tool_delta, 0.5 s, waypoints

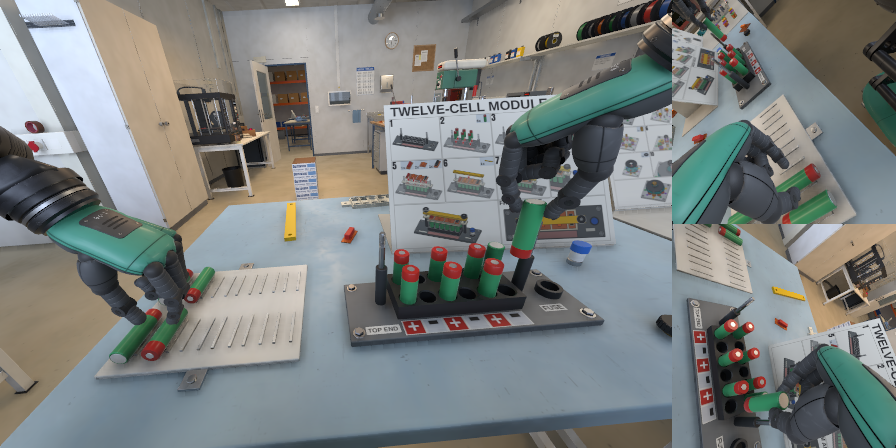R 216 110 252, 18 97 18, -72 0 69, 7, tips 15 31 124, 15 62 126, 7 45 63, -10 43 56, -22 42 51. L -234 215 215, -8 100 1, -100 -8 -4, 13, tips 15 -27 124, 15 -67 126, 6 -43 75, -10 -40 66, -21 -39 59. Base. Head 9 4. Camera 267, -2 44 90, 100 6 0

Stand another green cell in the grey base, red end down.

R500500509499499500493t502516495i503483494m500500500r500499500l501499501 L499500508500500500499t500500501i500500500m500500500r500500500l500499499 E500501
